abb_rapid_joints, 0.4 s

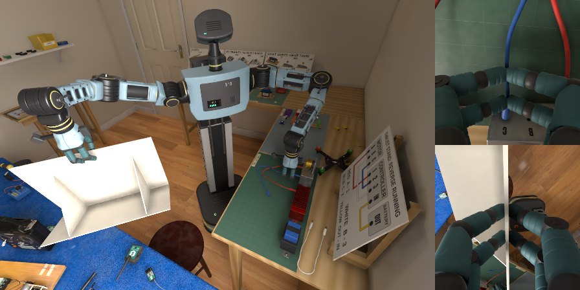R joints 150 63 -141 62 -74 115 -10, 404 -551 391, -17 0 -99, -99 0 17, 0, tips 19 -6 130, 19 6 130, -19 6 130, -19 -6 130. L joints 90 54 -122 111 75 -61 20, 416 237 20, 3 4 -100, -75 66 0, 0, tips 19 5 110, 19 -7 110, -19 -6 110, -19 6 110. Torso joints 720. Base. Camera 1009 -254 800, -76 18 -62, 29 96 -8
T_ROB_R: MoveAbsJ [150.2,63.1,-140.9,62.4,-73.9,115.4,-10.1], vmax, fine, tool0;
T_ROB_R: g_MoveTo 0.0;
T_ROB_R: Set_thumb [18.6,-6.1,130.3];
T_ROB_R: Set_index [18.6,5.8,129.9];
T_ROB_R: Set_middle [-18.6,5.8,130.1];
T_ROB_R: Set_ring [-18.6,-5.9,130.1];
T_ROB_L: MoveAbsJ [90.1,54.0,-121.5,110.6,74.9,-61.4,19.9], vmax, fine, tool0;
T_ROB_L: g_MoveTo 0.0;
T_ROB_L: Set_thumb [18.6,4.6,110.0];
T_ROB_L: Set_index [18.6,-6.7,109.9];
T_ROB_L: Set_middle [-18.6,-6.3,109.9];
T_ROB_L: Set_ring [-18.6,6.2,110.3];
Set_torso [720.4];
Set_base [0.0,0.0,0.0];

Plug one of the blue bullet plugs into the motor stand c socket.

T_ROB_R: MoveAbsJ [149.9,62.7,-140.7,62.3,-73.6,115.4,-9.8], vmax, fine, tool0;
T_ROB_R: Set_thumb [18.6,20.4,113.7];
T_ROB_R: Set_index [18.6,-35.2,90.4];
T_ROB_R: Set_middle [-18.6,-36.2,87.0];
T_ROB_R: Set_ring [-18.6,35.1,92.1];
T_ROB_L: MoveAbsJ [90.0,54.3,-121.2,108.4,76.0,-61.0,17.3], vmax, fine, tool0;
T_ROB_L: Set_thumb [18.6,-5.1,102.2];
T_ROB_L: Set_index [18.6,7.4,98.1];
T_ROB_L: Set_middle [-18.6,7.4,98.1];
T_ROB_L: Set_ring [-18.6,-7.6,98.5];
